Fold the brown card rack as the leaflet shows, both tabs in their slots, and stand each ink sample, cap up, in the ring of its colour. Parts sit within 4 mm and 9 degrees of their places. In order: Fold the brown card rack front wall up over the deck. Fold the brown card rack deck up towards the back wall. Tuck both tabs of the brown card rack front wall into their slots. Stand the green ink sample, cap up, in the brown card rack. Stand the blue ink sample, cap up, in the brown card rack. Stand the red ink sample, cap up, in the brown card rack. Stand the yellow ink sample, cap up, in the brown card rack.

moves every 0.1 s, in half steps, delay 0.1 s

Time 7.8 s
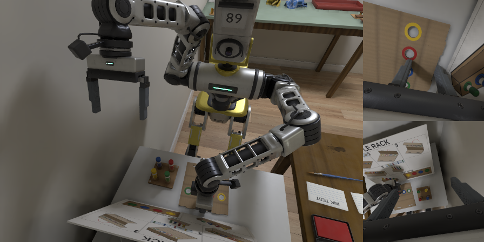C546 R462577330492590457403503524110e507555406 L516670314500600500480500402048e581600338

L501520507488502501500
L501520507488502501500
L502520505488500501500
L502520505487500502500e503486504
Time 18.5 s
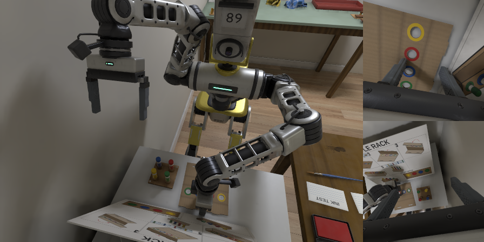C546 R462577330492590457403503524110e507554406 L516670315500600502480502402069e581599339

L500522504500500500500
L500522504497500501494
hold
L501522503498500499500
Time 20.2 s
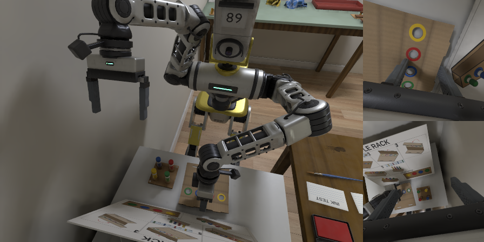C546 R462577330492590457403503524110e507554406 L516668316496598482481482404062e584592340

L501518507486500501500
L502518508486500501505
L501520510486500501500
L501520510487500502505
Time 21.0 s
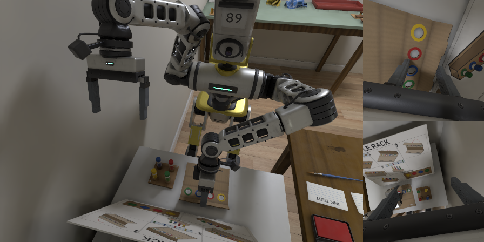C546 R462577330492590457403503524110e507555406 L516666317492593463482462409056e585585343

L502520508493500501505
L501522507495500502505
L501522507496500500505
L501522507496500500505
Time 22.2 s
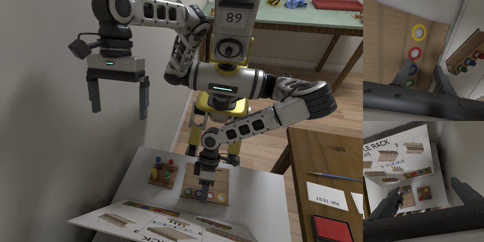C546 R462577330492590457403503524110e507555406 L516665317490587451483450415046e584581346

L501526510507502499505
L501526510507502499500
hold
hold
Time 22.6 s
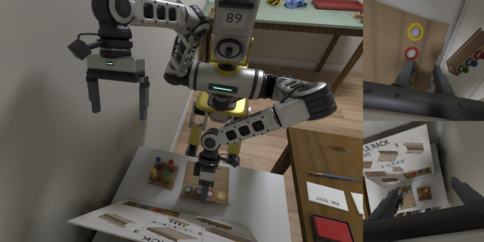C546 R462577330492590457403503524110e507555406 L516666317490587452483451414042e584582345

L501518498514500496500
L499516488524500493510
L500518487529500493509
L501520489529500493500
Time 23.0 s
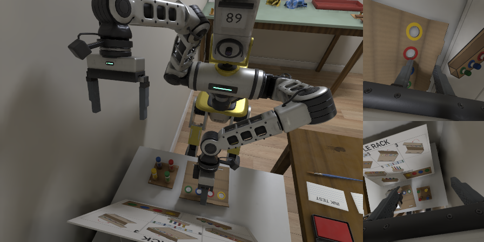C546 R462577330492590457403503524110e507555406 L516666316493592463482462409051e584584344

L500522496531500494500
L500522496531500494500
L500520496529500493500
L500516496526500494500
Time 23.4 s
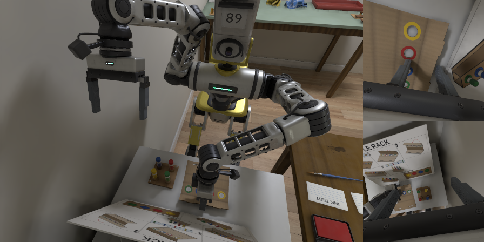C546 R462577330492590457403503524110e507555406 L516669315497599487480487403052e584592340

L502494496515500497500
L501474498
L498474499497500501503
L498490499
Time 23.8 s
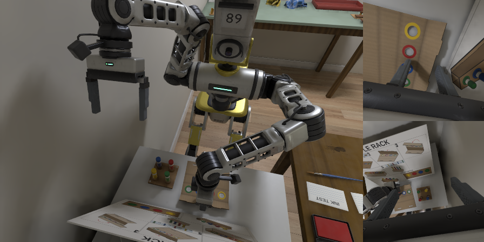C546 R462577330492590457403503524110e507555406 L516666315500600497480497402052e582595339

hold
hold
hold
hold
L502526508507498499514
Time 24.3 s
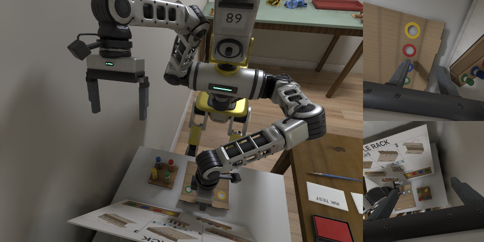C546 R462577330492590457403503524110e507555406 L516665315500600497480497402055e582595340

L505550516513498498500e492524494
L504540514510500499500
L501524510503500499492
L503524511501500498500
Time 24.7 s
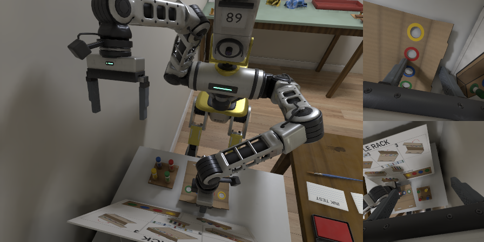C546 R462577330492590457403503525110e507554406 L516670317500600503481502402068e582597339

L502524508498500499493
hold
hold
hold
L501522503496500500495
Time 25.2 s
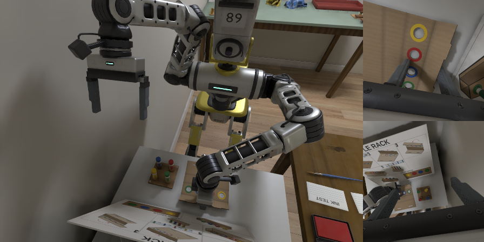C546 R462577330492590457403503524110e507555406 L516670318500600503481503402057e582597339

L501520503490500501500
L501520503490500501500
L501520503493500501500
L501520503490500501495
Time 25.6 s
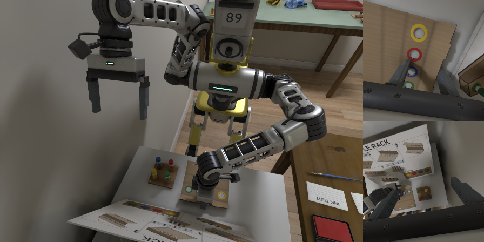C546 R462577330492590457403503524110e507555406 L516669318499600499481498402055e583596339

L502518505487500502500
L502518505487500502500
L502518505487500502500
L502518505488500501495
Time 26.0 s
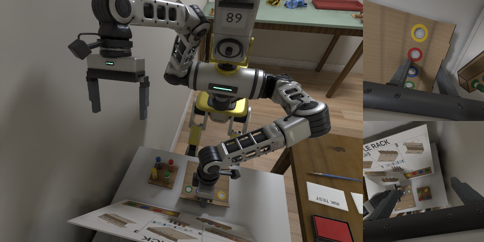C546 R462577330492590457403503524110e507555406 L516669318498600490481490402053e584593340

L502518505490500501500
L502520505490500501500
L502520505491500500495
L502520505493500501495
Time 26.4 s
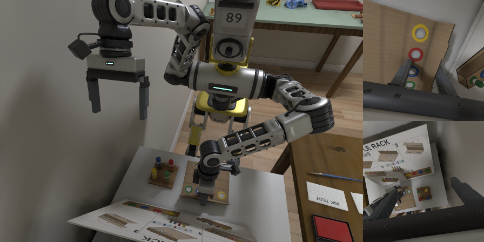C546 R462577330492590457403503524110e507555406 L516668319496598482481482404049e585590341

L502520505493500501500
L502520505493500501495
L502520505493500501495
L500520504493500501495
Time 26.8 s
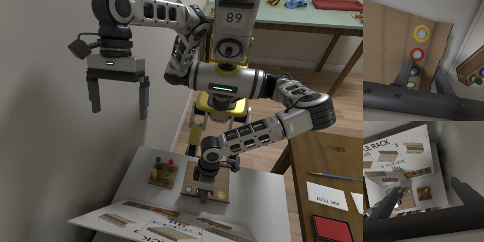C546 R462577330492590457403503524110e507555406 L517668319495597476481476405044e585588342

L500520504
L501520503497500501496
hold
hold
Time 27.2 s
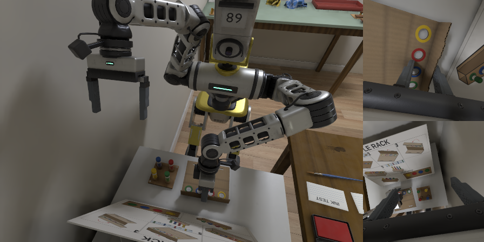C546 R462577330492590457403503524110e507555406 L517668320495596473482473406038e585586343

L500518500490500501500
L502516501480500503500
L502514501478500504500
L504516502478500504496
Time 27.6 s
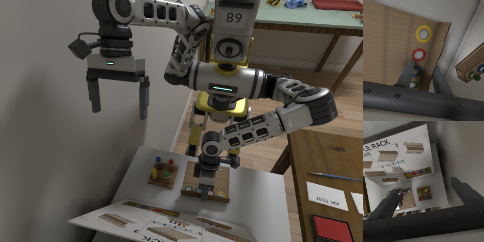C546 R462577330492590457403503524110e507555406 L517668320493594467482466408037e585584344

L504516505473500504500e477478517
L503514504470500504494e472478519
L504518505480500503500e477490513
L503520504488502501490
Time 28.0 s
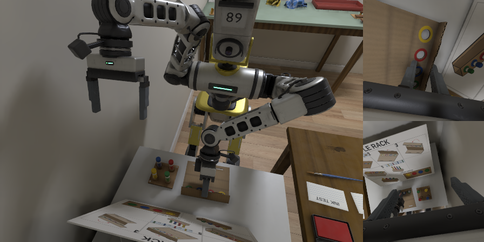C546 R462577331492590457403503525110e507554406 L517667322490586449484448416028e582579348

L504522505
L504520502501500498504
L502520492516500495500
L501518482531500494512
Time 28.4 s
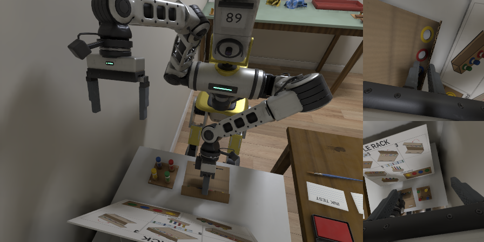C546 R462577330492590457403503524110e507555406 L517667323489583445484444419019e580578349

L499514477536498492500
L499510477536498492515
L500498484532500492500
L501490498528500495515
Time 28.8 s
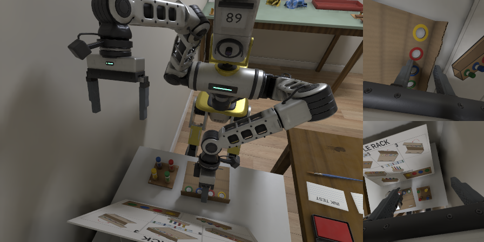C546 R462577330492590457403503524110e507555406 L517667319494594468482467407046e585584344

L501488510527500496500
L504494518528500495522
L504500518526500494500
L503502515522500496500
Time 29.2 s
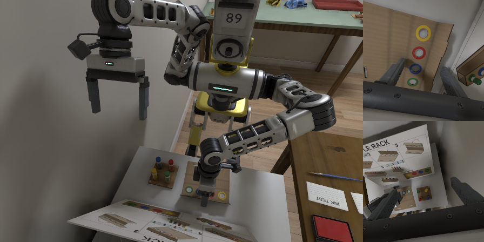C546 R462577330492590457403503524110e507555406 L517665321498599489481489402083e585589341

L501502510513500498500
hold
hold
hold
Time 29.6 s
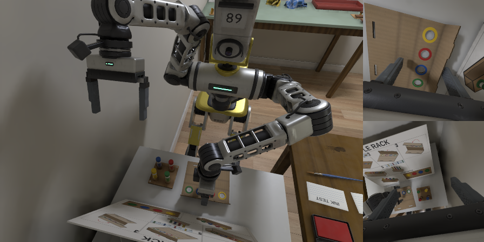C546 R462577330492590457403503524110e507555406 L518665323500600500481500402083e585591340

L498526499
L499546497497500501500
L500536500
L503524504500500500493
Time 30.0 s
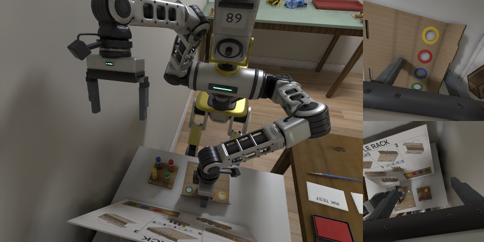C546 R462577330492590457403503524110e507555406 L518670323500600499481499402083e584593340

L502524505503500499500
L503524506504500497488
L502524505
L503522504498500499491
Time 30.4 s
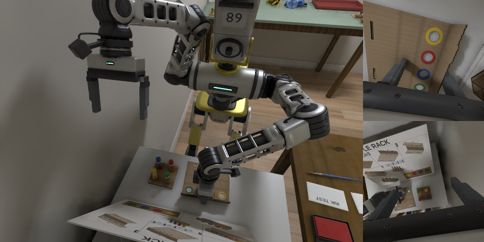C546 R462577330492590457403503524110e507555406 L518670324501600503481503402070e584594339

hold
L502524501497498501492
hold
L503524504498500499500
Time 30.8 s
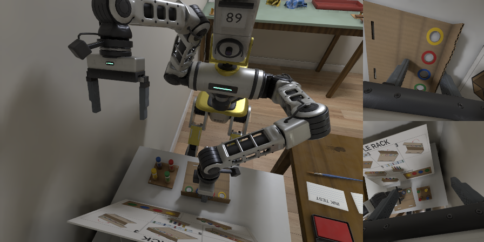C546 R462577330492590457403503524110e507555406 L518670324500600503481503402059e585594339

hold
hold
L502520501488500501506e499484506
L502516501476500503500e501470512
L502514501470500504500
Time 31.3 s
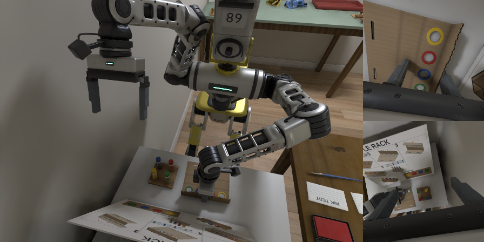C546 R462577330492590457403503524110e507554406 L518670324500600501481500402059e585593340

L504512502470500504500
L503512504470500504506
L503512504470500504500
L503512504472500505506
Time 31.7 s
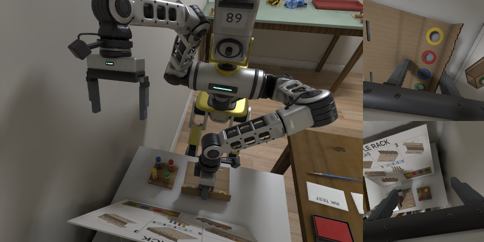C546 R462577330492590457403503524110e507555406 L518668325496598480481479404058e586585343

L503514504473500504506
L503514506473500504506
L503514504476500503510
L501518494498500499503
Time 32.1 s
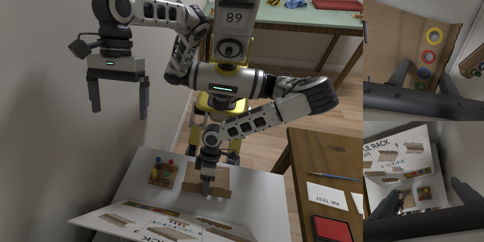C546 R462577330492590457403503524110e507555406 L518666326492591460483459410056e584578348

L500524484524500493510
L499526477534500491500
L499526481536500492506
L501512489533498493500
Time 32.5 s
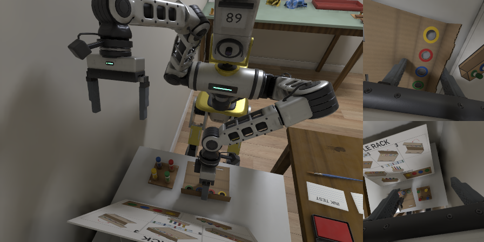C546 R462577330492590457403503524110e507555406 L517667324495596473481472406069e585582345

L503496499531498494529
L503488515522500496500
L504486530513500498500
L504494522505500498500
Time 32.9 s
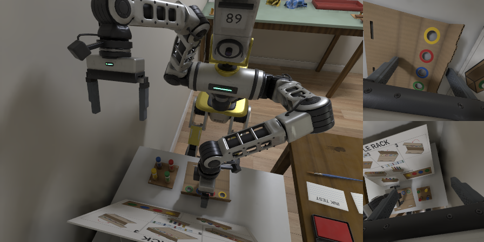C546 R462577330492590457403503524110e507555406 L518667324500600497481497402101e585590341

hold
L500500500
hold
L501504498
L501522498502500501500
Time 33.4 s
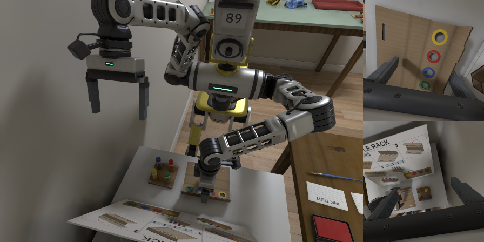C546 R462577330492590457403503524110e507555406 L518666327500600499481499402101e586589341

L503540499504500500496
L503534499e493512496
L502520501
L503520499498500499496
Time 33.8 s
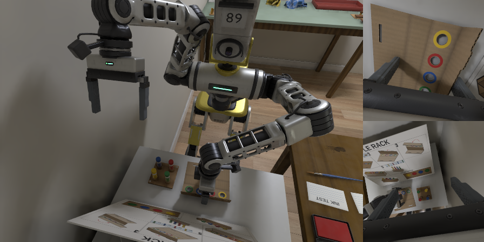C546 R462577330492590457403503524110e507554406 L519670327500600502481502402097e585591340

L502520501
L502520501498500499496
L503520504
L503520504498500499496
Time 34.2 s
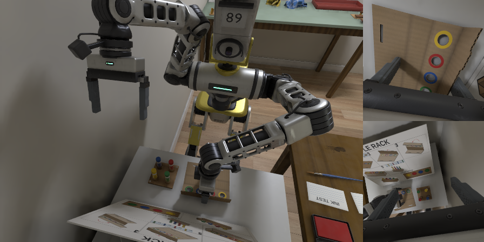C546 R462577330492590457403503524110e507555406 L519670327500600503481503402093e585591340

hold
L503520504498500499496
L503520504496500500500
L503516504490500501496
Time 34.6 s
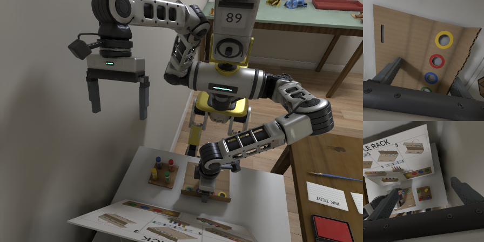C546 R462577330492590457403503524110e507555406 L519670328500600502481502402089e585591340

L503512504483500502500
L503512504478500502496
L502510505478500504500
L502512505480500503496
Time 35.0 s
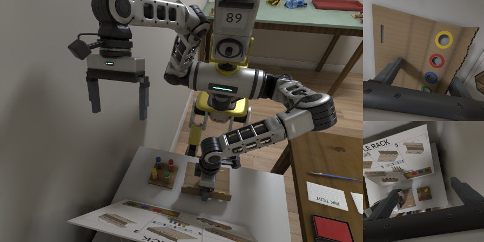C546 R462577330492590457403503524110e507555406 L519669328498600493481493402087e586587342

L503512506481500501500
L503512506483500502496
L503514506483500502500
L502514508486500501496
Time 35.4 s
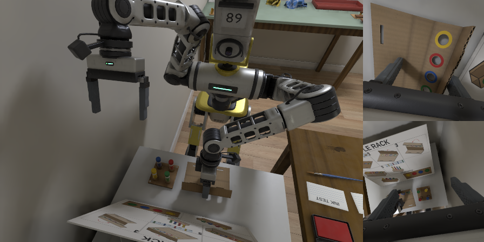C546 R462577330492590457403503524110e507555406 L519667329496598480481480404084e586582345

L502516508487500502500
L502516508487500502496
L502516508488500501500
L502516508488500501496
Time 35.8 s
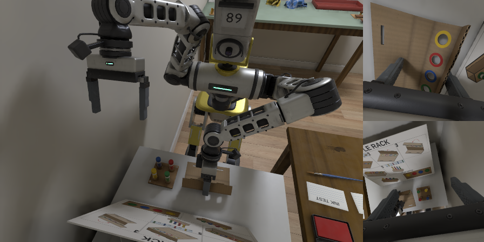C546 R462577330492590457403503524110e507555406 L519666329494595471482470406080e586579347

L502516508488500501500
L503518506490500501496
L503518506491500500500
L503518506491500500496
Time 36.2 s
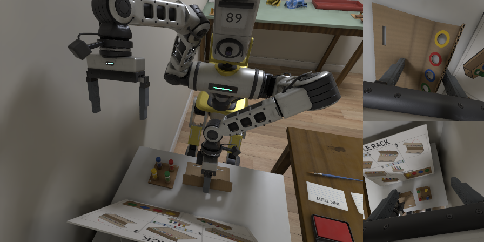C546 R462577330492590457403503524110e507555406 L519666330492593464482463409075e585576349

L503518506491500500500
L503518504496500500496
L503520504498500499500
L502520501498500499496
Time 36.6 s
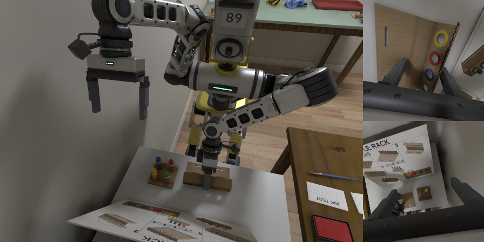C546 R462577330492590457403503524110e507555406 L519665331492591459483458411069e583575350

hold
hold
hold
L501516503490500501497e477492513
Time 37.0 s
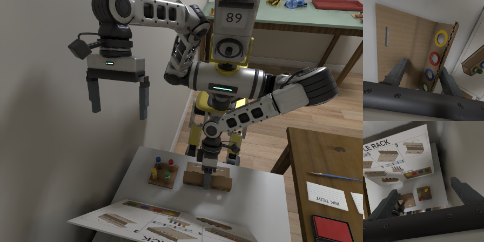C546 R462577330492590457403503524110e507555406 L520665331492591459483458411066e583574350

L502514505480500503496
L501512507475500505500
L501514507475500505491
L501516510480500503500
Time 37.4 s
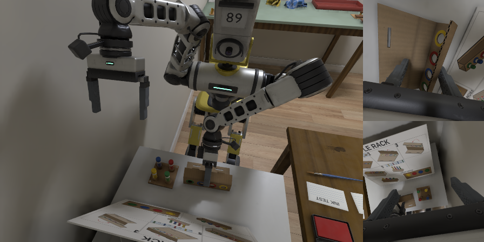C546 R462577330492590457403503524110e507555406 L520665333489584446484445418054e579571355

L502518508483500502483
L503522511
L502520505500500500505
L499518493516500495500
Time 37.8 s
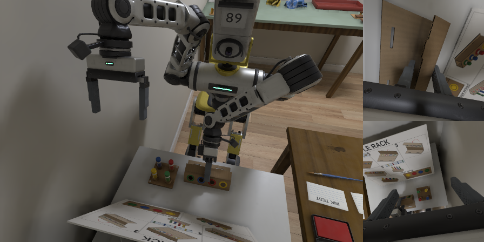C546 R462577330492590457403503524110e507555406 L520665334488577438485436424037e574570358

L495514479532500492518
L495510468538500493500
L495510472538500493519
L497498480531498494500
